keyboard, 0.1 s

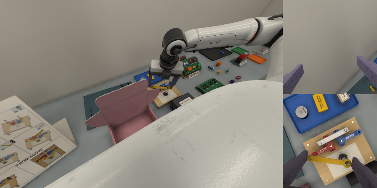R 107 400 346, 2 98 17, 99 0 -11, 105. L -425 -4 68, 11 28 95, 98 13 -15, 128. Base. Head -30 54. Camera 509, 0 81 58, 100 0 0

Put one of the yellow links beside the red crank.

R> x10
